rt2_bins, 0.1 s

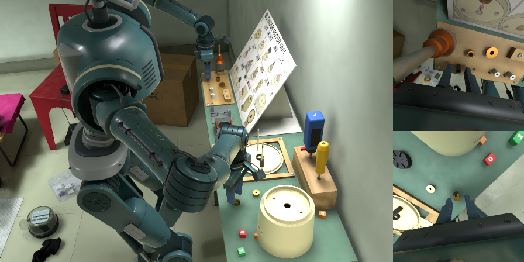R 329 -243 844, 0 0 -100, -61 -79 0, 30. L 322 424 835, 0 1 -100, -2 -100 -1, 29. Base. Camera 217 -1039 1734, 2 78 -63, 99 -8 -7

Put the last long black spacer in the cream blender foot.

0 128 128 128 128 128 128 186 128 128 128 128 128 128 188 128 128 128
